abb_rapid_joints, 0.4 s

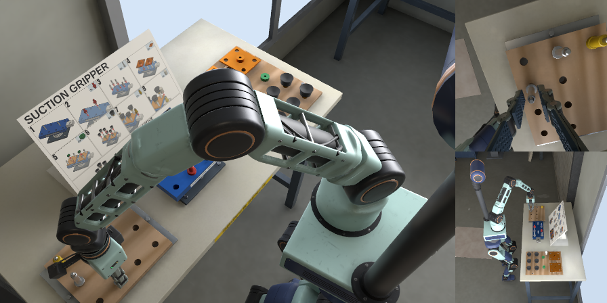R joints -48 43 -8 98 9 39 -46, 414 349 868, 0 0 -100, 99 -15 0, 28. Torso joints 383. Base. Camera 43 483 1794, 29 -50 -82, -86 -51 0
MoveAbsJ [-48.0,43.3,-7.8,97.7,8.7,39.5,-45.9], vmax, fine, tool0;
g_MoveTo 28.3;
Set_torso [383.3];
Set_base [0.0,0.0,0.0];

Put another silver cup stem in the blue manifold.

g_MoveTo 0.3;
Set_base [-0.2,0.1,0.0];
